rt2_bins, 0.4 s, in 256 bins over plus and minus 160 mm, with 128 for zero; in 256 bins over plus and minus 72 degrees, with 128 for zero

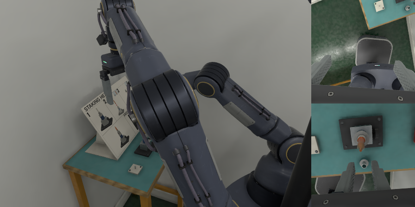R 588 -51 122, 1 0 -100, 41 -91 1, 28. L 410 177 464, 0 0 -100, 0 -100 0, 110. Base. Camera -82 493 736, 67 -57 -47, -67 -74 -5

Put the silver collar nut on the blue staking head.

0 103 117 92 128 128 128 164 128 128 128 128 128 128 0 128 128 128
